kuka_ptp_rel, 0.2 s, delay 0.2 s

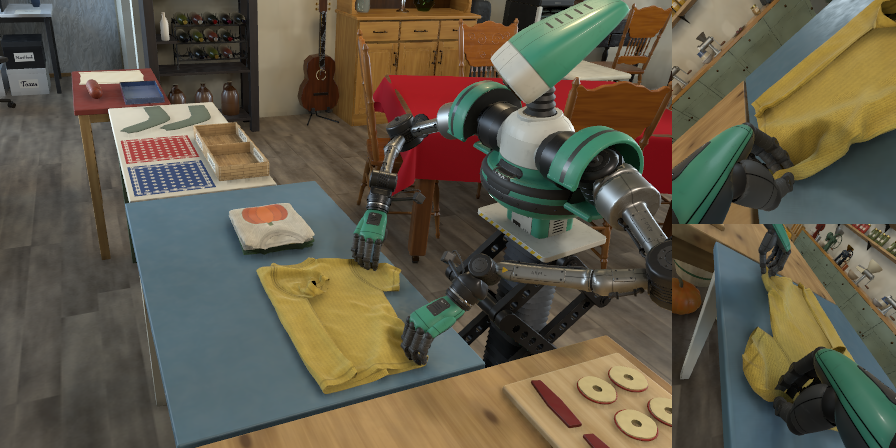R joints 36 65 -54 129 53 -45 7, 394 -108 814, 6 7 -100, 61 79 9, 0, tips 16 44 122, 21 58 125, 4 61 124, -13 57 122, -28 59 109. L joints 58 75 -77 128 25 -56 72, 455 239 814, 8 0 -100, -100 0 -8, 0, tips 16 -44 121, 21 -59 124, 4 -59 124, -13 -57 122, -28 -59 109. Torso joints 234. Base. Camera 1003 1051 1596, -35 -82 -46, -93 37 4

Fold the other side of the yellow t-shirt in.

R: PTP_REL {A1 0.11, A2 0.11, A3 0.11, A4 0.23, A5 0.14, A6 -0.17, A7 0.10}
R: GRIP(0.0)
L: PTP_REL {A1 0.08, A2 0.35, A3 0.10, A4 0.38, A5 0.21, A6 -0.07, A7 -0.06}
